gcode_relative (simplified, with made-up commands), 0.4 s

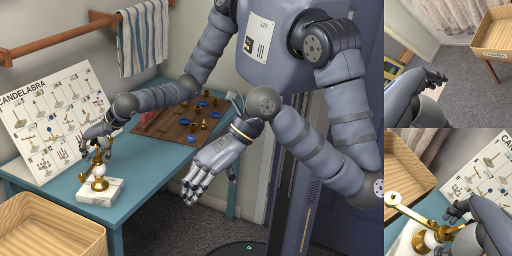R 547 -185 143, 0 0 -100, 79 -62 0, 46, tips 15 16 124, 24 77 126, 6 78 126, -10 41 66, -21 40 59. L 387 279 312, 0 0 -100, -100 0 0, 96, tips 15 12 123, 21 -106 124, 4 -106 125, -13 -107 122, -28 -104 102. Base. Camera 735 935 882, -36 -79 -49, -91 40 3

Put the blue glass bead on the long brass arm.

T1 G91 G1 X-6.5 Y-6.6 Z35.4 A0.0 B0.0 C-0.5 S46.7
T1 M100 (little) -0.5 -1.0 0.7
